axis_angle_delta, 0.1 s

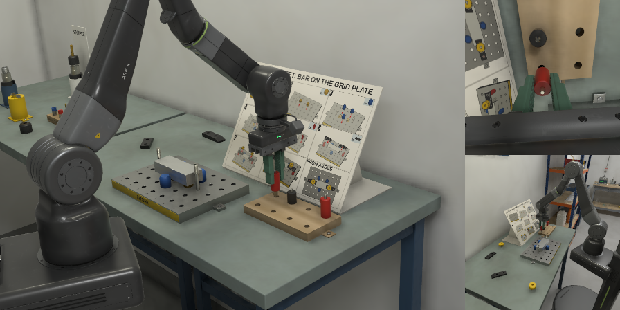R 528 89 931, 0 0 -100, -92 -40 0, 21. Camera 66 -1233 1547, 25 90 -37, 95 -29 -7

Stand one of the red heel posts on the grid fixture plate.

position: -1.8 0.8 2.3; rotation: -0.28 0.95 0.10 0.1; gripper: 0.0
